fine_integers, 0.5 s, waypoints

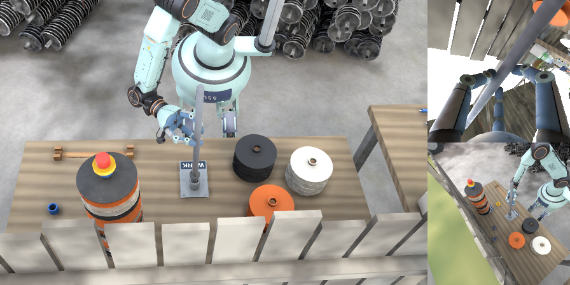R 440 -103 284, 75 66 1, -66 75 1, 36, tips 0 -14 149, 28 17 146, -28 17 147. Base. Camera 1224 -177 1335, -59 10 -80, 7 99 7
44007,-10304,28354,-5512,14877,5694,3649,0,-1394,14852,2794,1660,14586,-2754,1687,14655,0,0,0

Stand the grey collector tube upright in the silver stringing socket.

43962,-10199,27210,-5509,14883,5684,2163,0,467,13923,2519,442,14304,-2276,278,14311,0,-4,0
